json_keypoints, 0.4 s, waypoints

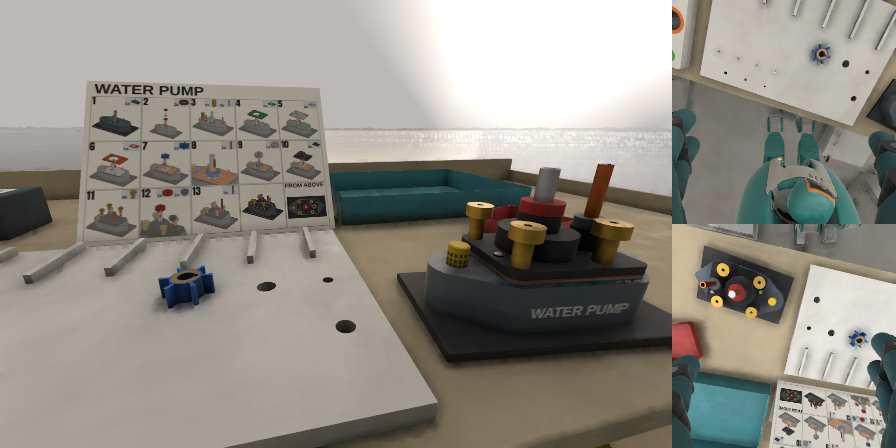R 364 -247 375, 0 0 -100, 2 100 0, 126, tips 0 -75 146, 12 74 147, -12 74 147. L 435 65 398, 0 0 -100, 0 -100 0, 126, tips 0 75 145, 12 -74 147, -12 -74 147. Base. Head -29 18. Camera 190 -45 183, 83 -45 -31, -48 -88 0
{"right": {"points": [364.6, -247.7, 495.3, 362.9, -320.3, 375.1, 366.1, -174.3, 375.6], "thumb": [0.0, -74.9, 145.6], "index": [11.5, 73.6, 146.7], "middle": [-11.5, 73.6, 146.7]}, "left": {"points": [435.3, 65.3, 518.1, 435.4, -7.8, 398.2, 435.1, 138.3, 398.1], "thumb": [0.0, 75.1, 145.4], "index": [11.5, -74.1, 146.5], "middle": [-11.5, -74.1, 146.5]}, "base": [0.0, 0.0, 0.000], "head": [-0.499, 0.319]}

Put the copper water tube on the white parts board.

{"right": {"points": [369.2, -294.0, 444.3, 333.6, -349.5, 320.2, 401.3, -220.4, 329.0]}, "left": {"points": [435.0, 65.1, 518.4, 435.1, -8.0, 398.4, 434.8, 138.1, 398.3]}, "base": [-0.2, 0.1, 0.000], "head": [-0.496, 0.317]}
